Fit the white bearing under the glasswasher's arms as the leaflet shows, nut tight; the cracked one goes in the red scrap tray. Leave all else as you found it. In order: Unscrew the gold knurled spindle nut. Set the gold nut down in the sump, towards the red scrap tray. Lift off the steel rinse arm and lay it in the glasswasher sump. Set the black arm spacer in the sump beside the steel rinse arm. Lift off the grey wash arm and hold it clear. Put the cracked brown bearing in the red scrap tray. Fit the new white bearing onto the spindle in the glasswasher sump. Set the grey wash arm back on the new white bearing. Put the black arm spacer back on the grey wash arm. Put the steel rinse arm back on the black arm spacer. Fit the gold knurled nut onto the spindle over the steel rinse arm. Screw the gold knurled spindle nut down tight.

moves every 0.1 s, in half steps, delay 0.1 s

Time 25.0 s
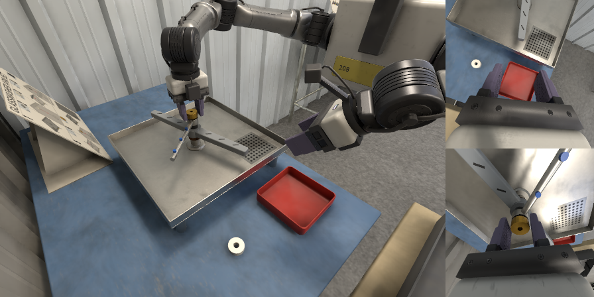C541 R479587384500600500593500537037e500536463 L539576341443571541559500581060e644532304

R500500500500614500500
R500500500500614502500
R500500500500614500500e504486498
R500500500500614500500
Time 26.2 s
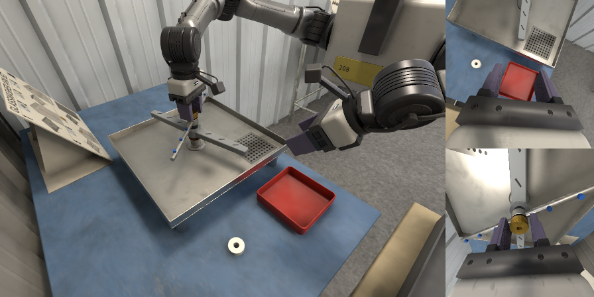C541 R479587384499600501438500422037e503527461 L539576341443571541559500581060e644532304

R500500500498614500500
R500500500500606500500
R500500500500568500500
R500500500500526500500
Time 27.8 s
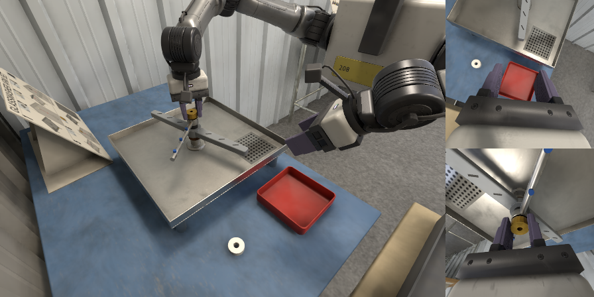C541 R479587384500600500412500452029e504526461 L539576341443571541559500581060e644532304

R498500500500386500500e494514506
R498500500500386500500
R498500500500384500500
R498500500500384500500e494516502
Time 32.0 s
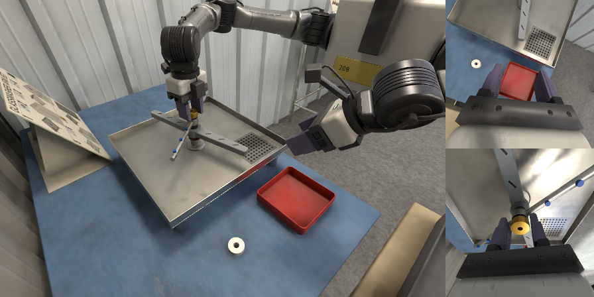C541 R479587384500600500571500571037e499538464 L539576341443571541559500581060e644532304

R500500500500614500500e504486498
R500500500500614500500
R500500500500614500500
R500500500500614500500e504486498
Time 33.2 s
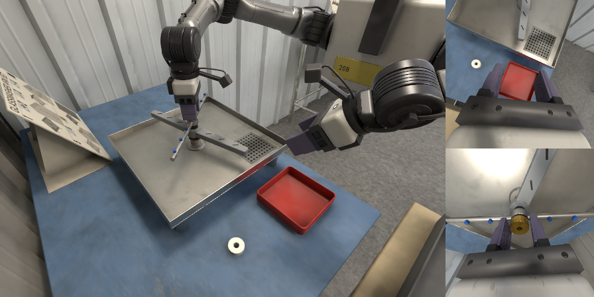C541 R479587384500600500485500401037e502530462 L539576342443571541559500581060e644532304

R500500500500614500500e508482494
R502498500500614500500
R500498500500614500500e510478494
R500502500500614500500
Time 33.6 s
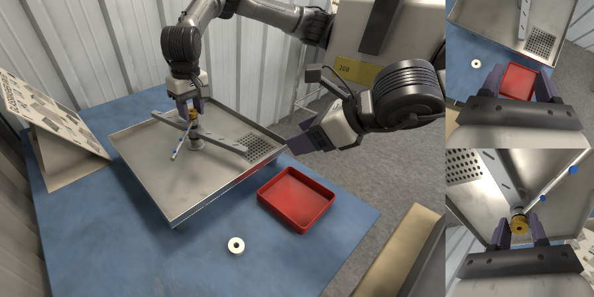C541 R479587384500600500411500454037e504525461 L539576341443571541559500581060e644532304

R500500500500590500500
R500500500500546500500
hold
R500500500
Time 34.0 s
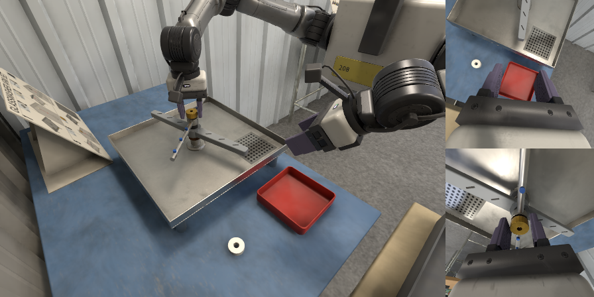C541 R479587384500600500400500493037e505524460 L539576341443571541559500581060e644532304

R500500500500498500479
hold
hold
hold
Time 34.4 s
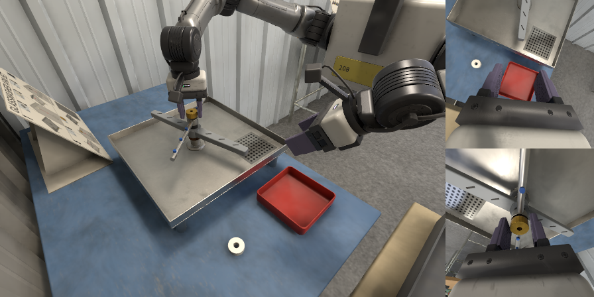C541 R479587384500600500400500493030e504524460 L539576341443571541559500581060e644532304

hold
hold
R500500500500476500500
R500500500500434500500e496508502
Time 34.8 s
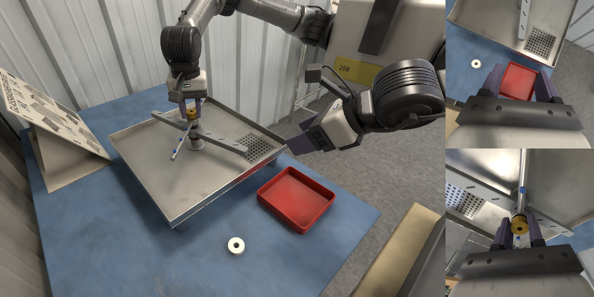C541 R479587384500600500400500491029e505524460 L539576341443571541559500581060e644532304

R500500500500404500500
R500500500500394500500e494514506
R498498500500392500500
R498498500500390500500
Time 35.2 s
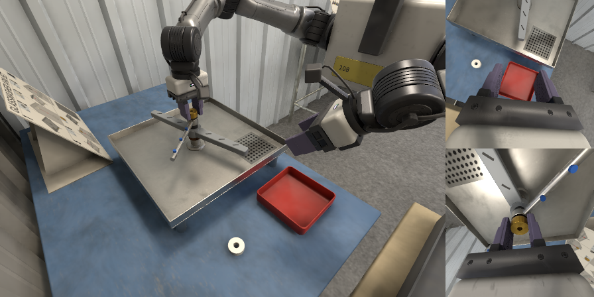C541 R479587384500600500429500430029e503526461 L539576341443571541559500581060e644532304

R498498500500390500500e494512504
R498498500500392500500
R498498500500392500500
R498498500500392500500e496512502
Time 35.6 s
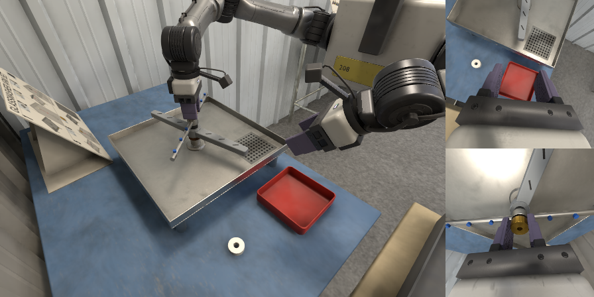C541 R479586384500600500500500400029e502529462 L539576341443571541559500581060e644532304

R498498500500390500500
R498498500500390500500
R498496500500392500500e496510502
R498496498500392500500
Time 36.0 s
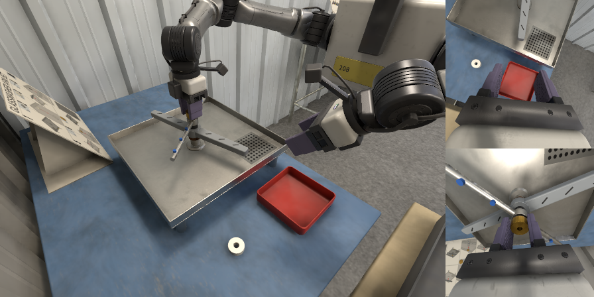C541 R479586384500600500578500438029e501533463 L539576341443571541559500581060e645532304

R498496498500390500500
R498496498500390500500e498508500
R498496498500392500500
R498496498500392500500
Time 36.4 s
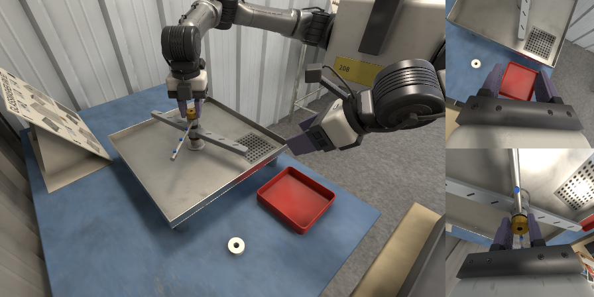C541 R479586384500600500600500503029e500535463 L539576342443571541559500581060e644532304

R500496498500390500500e498508500
R500496498500390500500
R500498500500392500500
R500500500500392500500e498508500
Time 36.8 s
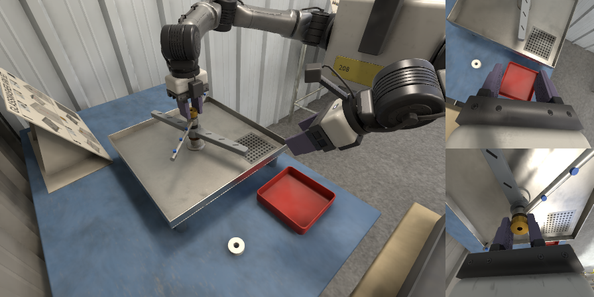C541 R479586384500600500568500574029e500537464 L539576341443571541559500581060e644532304

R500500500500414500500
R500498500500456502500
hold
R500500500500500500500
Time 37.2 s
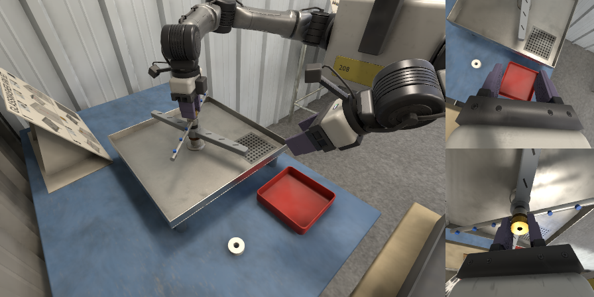C541 R479586384499600500525500597029e499539464 L539576341443571541559500581060e644532304

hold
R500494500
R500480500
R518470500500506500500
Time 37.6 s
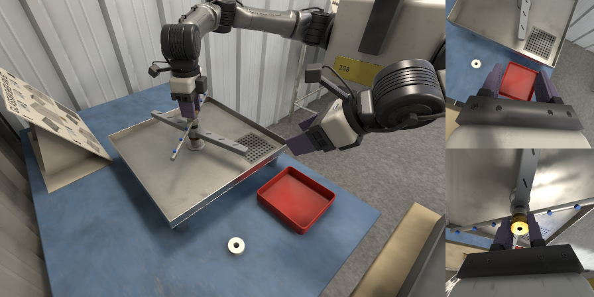C541 R479584384500600500526500597029e499538464 L539576341443571541559500581060e644532304

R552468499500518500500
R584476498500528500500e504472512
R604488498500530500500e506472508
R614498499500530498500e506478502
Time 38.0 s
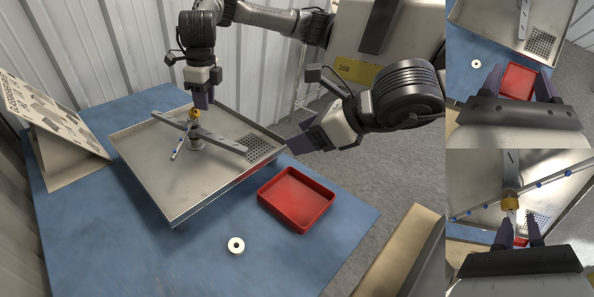C541 R495579384499600500541501591018e500533466 L539576342443571541559500581060e644532304

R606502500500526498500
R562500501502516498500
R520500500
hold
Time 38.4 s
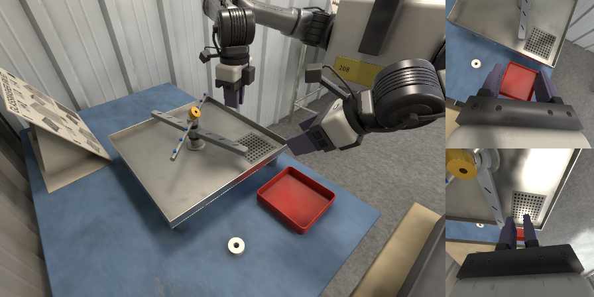C541 R509579384499600500552500585016e501530465 L539576341443571541559500581060e644532304

hold
R492502500504498508530
R482502500508496518500
R472502499513494526500
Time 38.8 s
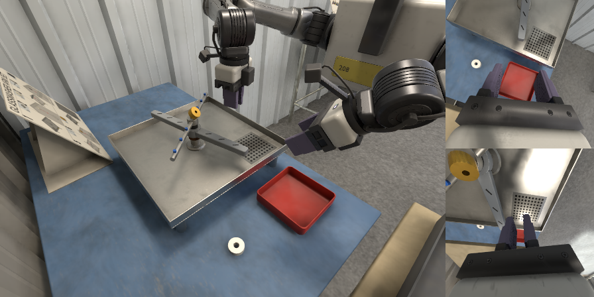C541 R507579384494600503551500586020e502530464 L539576342443571541559500581060e645532304

R466504497515492530500
R462504497515490534500
R462504497517490534500
R462504499517492534500
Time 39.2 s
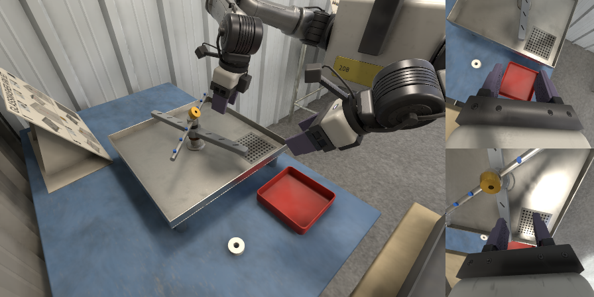C541 R499580384471595513545502589046e504527458 L539576342443571541559500581060e644532304

R464504497517492536500e515484472
R464502497517492536500e517482472
R464500497515490534500e515486474
R464500497515490534500e513490476
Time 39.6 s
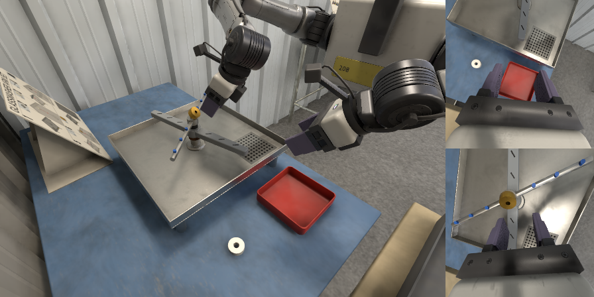C541 R491581383447582521539502592046e507524452 L539576341443571541559500581060e644532304

R466500497515492532500
R474500499513494526500
R482500498508496518500
R490500498504498510500
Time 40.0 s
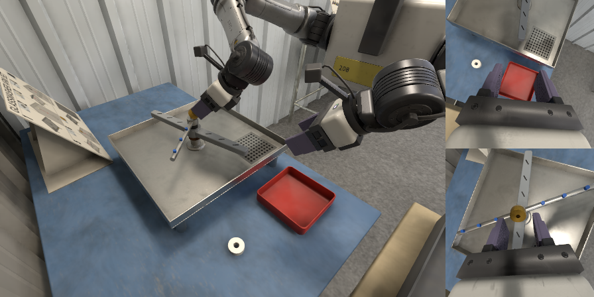C541 R486581382432569525535500594046e509523448 L539576341443571541559500581060e645532304

hold
hold
hold
R490510504500500500496
R480520508
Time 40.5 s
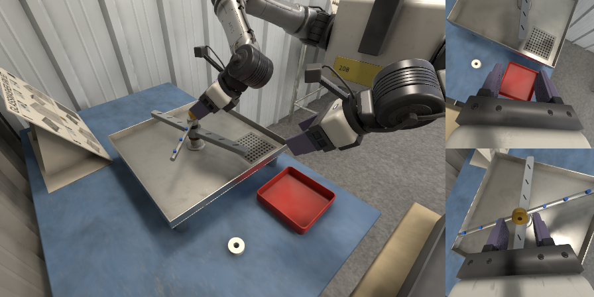C541 R484582382431567525534500594046e509523448 L539576341443571541559500581060e645532304

R478524511
R482520508
R488512504
hold
